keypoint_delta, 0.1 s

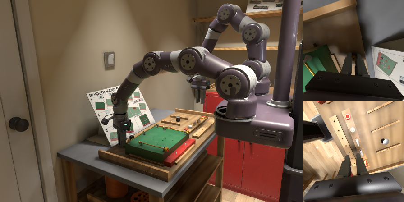R 272 314 1231, 0 100 0, -72 0 70, 20. L -155 457 1003, 0 100 0, -53 0 85, 15. Base. Camera 494, -1 24 97, 100 3 0

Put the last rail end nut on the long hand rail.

R500500500 L500499499508500488493500512 B500500500
